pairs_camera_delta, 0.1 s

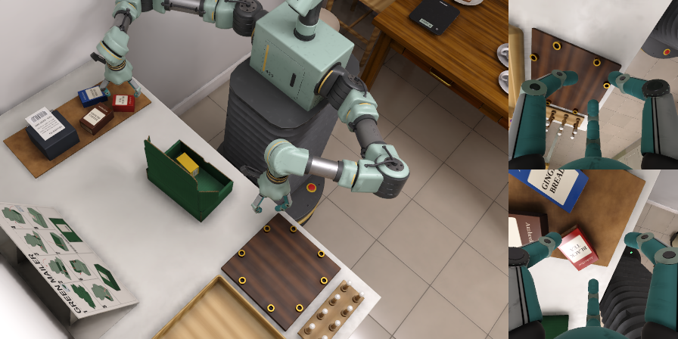R -459 -289 1719, -12 33 93, 84 -46 28, 92, tips 0 -54 147, 47 27 147, -47 27 147. L 40 100 1453, -14 56 82, -16 -83 54, 47, tips 0 31 146, 27 -16 147, -27 -16 147. Base. Camera 1489, 11 -49 -86

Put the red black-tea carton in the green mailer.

R: position x=-5 y=+19 z=+35 rotation rx=+0.0 ry=+0.1 rz=+0.0 grip=-1 thumb thumb_x=+0 thumb_y=+0 thumb_z=-1 index index_x=+0 index_y=+0 index_z=+0 middle middle_x=+0 middle_y=+0 middle_z=+0 | L: position x=+0 y=+0 z=+0 grip=+1 thumb thumb_x=+0 thumb_y=+0 thumb_z=+0 index index_x=+0 index_y=+0 index_z=-1 middle middle_x=+0 middle_y=+0 middle_z=+0 | base forward=+0 left=+0 turn_left=+0.0
